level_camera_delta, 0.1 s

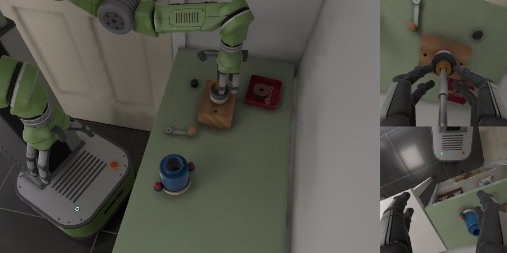R -302 682 365, 0 100 0, 53 0 85, 126, tips 18 -74 147, 18 74 147, -18 74 147, -18 -74 147. L 108 778 653, 0 100 0, -2 0 100, 37, tips 18 26 146, 18 -27 147, -18 -26 146, -18 26 146. Base. Camera 918, 0 84 54, 100 0 0

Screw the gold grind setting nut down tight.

R500500500500500500500 L497500509500440500501i500500500m500500500r500499500 B500500500
